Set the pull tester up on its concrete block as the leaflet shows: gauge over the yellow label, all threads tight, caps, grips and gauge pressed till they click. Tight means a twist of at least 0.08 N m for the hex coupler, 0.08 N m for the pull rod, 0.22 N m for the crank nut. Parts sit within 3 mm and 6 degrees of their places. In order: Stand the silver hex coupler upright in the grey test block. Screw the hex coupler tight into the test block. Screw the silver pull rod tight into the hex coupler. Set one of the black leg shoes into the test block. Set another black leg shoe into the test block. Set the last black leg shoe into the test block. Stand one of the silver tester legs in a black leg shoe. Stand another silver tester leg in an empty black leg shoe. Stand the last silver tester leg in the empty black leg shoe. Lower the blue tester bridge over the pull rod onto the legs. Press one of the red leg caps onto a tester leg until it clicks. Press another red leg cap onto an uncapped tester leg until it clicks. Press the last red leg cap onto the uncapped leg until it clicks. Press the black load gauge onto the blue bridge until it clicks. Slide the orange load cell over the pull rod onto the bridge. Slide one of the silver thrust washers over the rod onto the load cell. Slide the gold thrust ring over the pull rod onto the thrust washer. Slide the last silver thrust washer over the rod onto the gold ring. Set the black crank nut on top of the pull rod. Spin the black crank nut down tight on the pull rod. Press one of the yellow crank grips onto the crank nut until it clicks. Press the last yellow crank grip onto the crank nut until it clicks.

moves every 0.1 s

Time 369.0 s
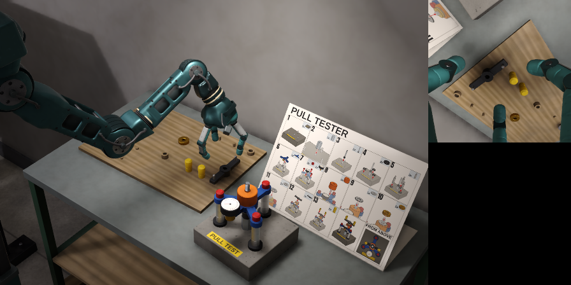C537 R498773607500600499403500525081t500445652i539522651m460523652e433740574

R467517549501481500500t500509500i490494488m510494489
R465516546501481500500t500510499i492496489m510494485
R463516544501480500500t500512493m504498493
R462516543501480500500t500512489i497498495m503498494
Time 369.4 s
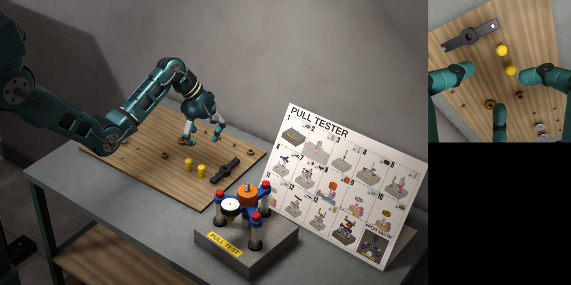C537 R483780626500600499400500496056t500459649i529517639m470517639e424743579

R460517541500480500500t500511487
R457517539500481501500t500508495i496498497m505497496
R455517537500481501500t500509501i489494494m512493494
R454517535501480500500t500498502i501500500m499500500
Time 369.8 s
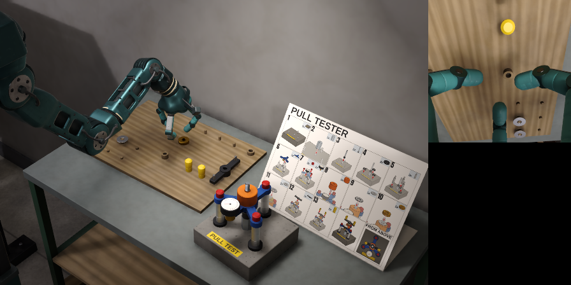C537 R465787642500600499405500468038t500470642i522513634m478513634e414745583

R453516533501480500500t500499495
R451516531501480500500t500497495
R449517528501480501500
R448517525501481501500t500500499
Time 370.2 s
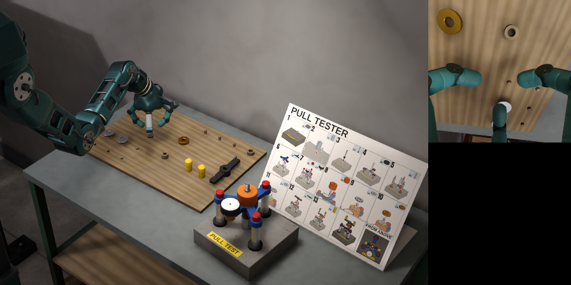C537 R444794655500600500419500442048t500467637i528516636m472516636e405748585

R448516523500481501500
R450515519500482500500
R458512515501485500500
R468510510501488500500
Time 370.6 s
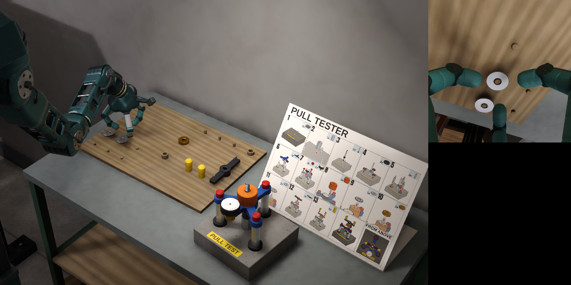C537 R426800662501600499433500425048t500467637i528516636m472516636e397749585

R481506506500493501500
R492503502500497501500
hold
hold
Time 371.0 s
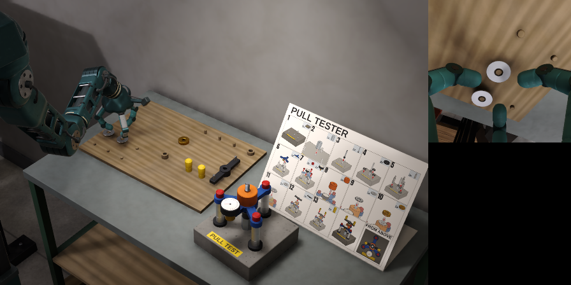C537 R421801663500600500439500421048t500467637i528516636m472516636e395749585

hold
hold
R501505500
R501512500
R501517500
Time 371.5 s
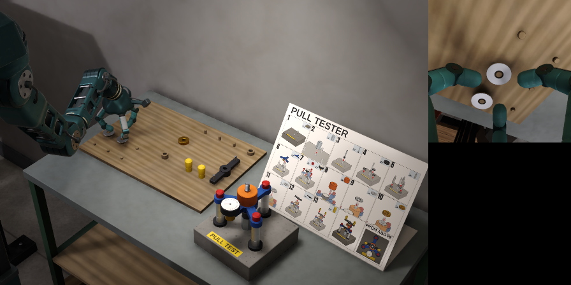C537 R421803663500600500438500421048t500467637i528516636m472516636e396749585

R501519500
R500517500501501500500
R500514500
R499508500
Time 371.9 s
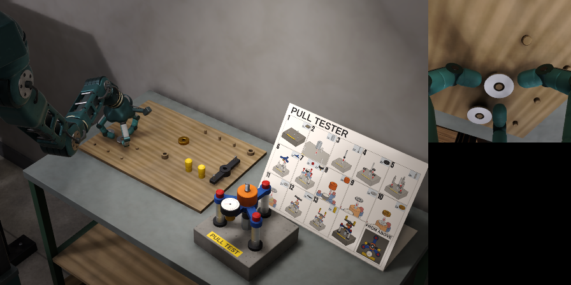C537 R421811663500600500438500422048t500467637i528516636m472516636e396750585

R500503500
hold
Rt500503499i498499500m503499500
Rt500505499i496498500m504497500
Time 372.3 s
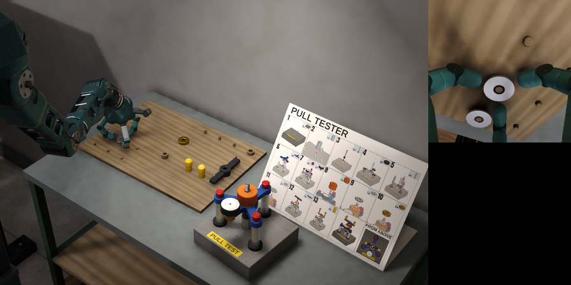C537 R421811663500600500438500422046t500469636i527516636m473516636e396750585

Rt500504500
Rt500504500i496498500m504498500
Rt500505500i496498500m504498500
Ri496498500m504498500
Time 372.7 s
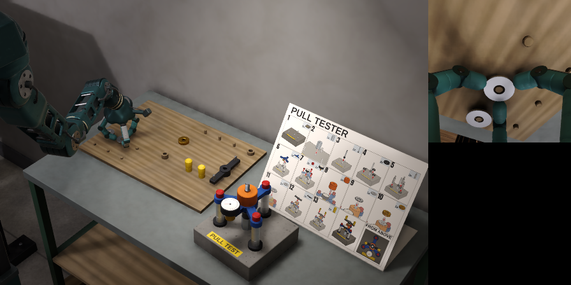C537 R421811663500600500438500422036t500474636i523513636m477513636e396750585

Rt500503500i496498500m504498500
Rt500498500i499500500m501500500
Rt500501498i496498497m504498497
hold
Rt500503499i495497498m505497498
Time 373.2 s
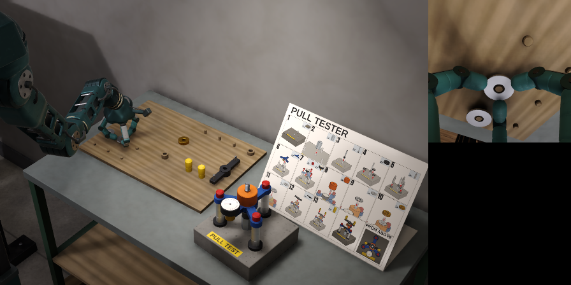C537 R421811663500600501438500422032t500475635i521512635m479512635e396750585

hold
Rt500504499i495497498m505497498
Ri494497497m506497497
Rt500505498i493496497m507496497
R500500500i493496496m507496496
R500496500t500506497i492495496m508495496
R500491500
R501486500t500507496i491494494m509495494
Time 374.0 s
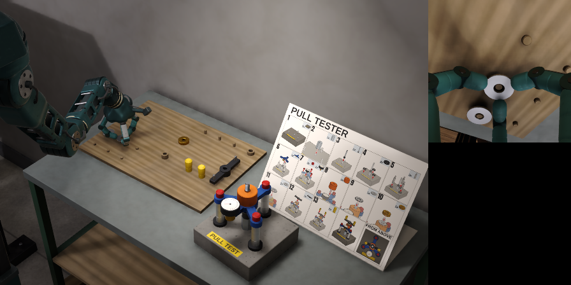C537 R421809663500600500438500422032t500475636i521512636m479512636e396750585

R503485499
R508485498500502500500
R515486496500503500500
R528485492500506500500
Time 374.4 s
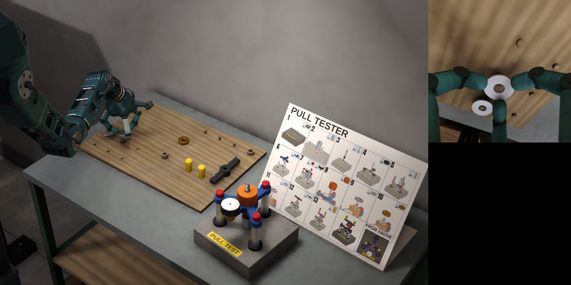C537 R423804663500600501436501423032t500475636i521512636m479512636e397750585

R540484486499509500500
R549482481499512500500
R552481477500513500500
R553481474500513500500
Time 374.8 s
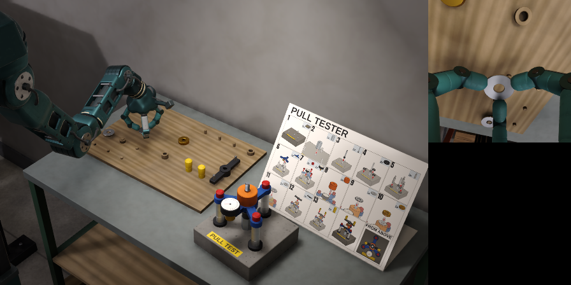C537 R441797656500600500426500432032t500475636i521512636m479512636e404749583

R551481472500513500500
R550480469500513500500
R548481467499513499500
R547481465499513499500
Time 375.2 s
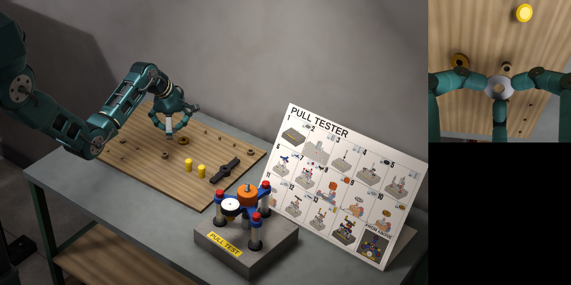C537 R465788642500600500413500450032t500475636i521512636m479512636e413747581

R545481463500513500500
R543481460500513500500
R541481458499513500500
R539481456499513500500
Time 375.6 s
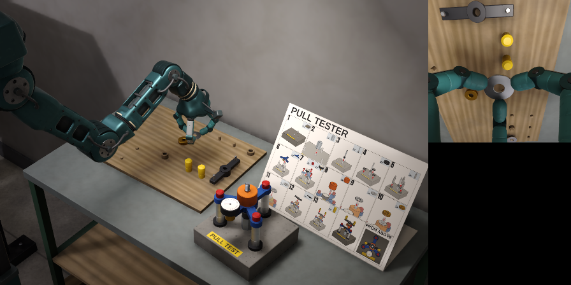C537 R483780626500600500406500467032t500475636i521512636m479512636e423745576

R537480455500513500500
R535481453500513499500
R533481452499512499500
R530481450499512500500
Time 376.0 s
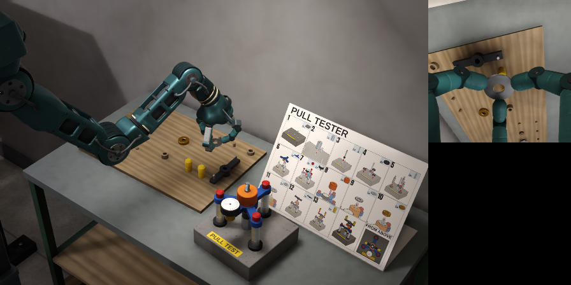C537 R498772606500600501401500485032t500475636i521512636m479512636e431743570

R528481448499513500500
R525481447499513500500
R523481446500513500500
R520481445500513500500
